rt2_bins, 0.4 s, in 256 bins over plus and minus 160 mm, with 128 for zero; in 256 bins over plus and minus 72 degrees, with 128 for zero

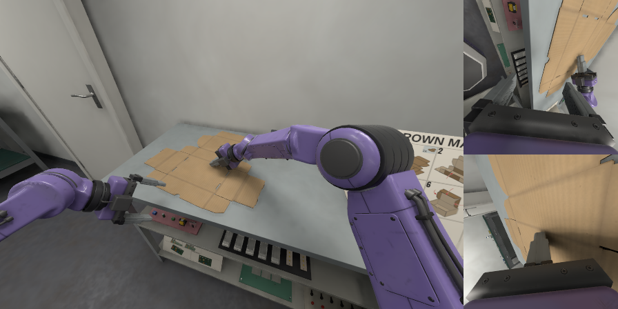R 663 21 17, 42 65 -63, -33 -54 -77, 0. L 443 196 70, 38 -59 -71, 63 -39 67, 94. Base. Camera 137 -9 455, 80 -8 -60, -10 -100 0

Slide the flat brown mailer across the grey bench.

0 86 139 128 128 128 128 255 127 128 127 128 128 128 0 128 128 128
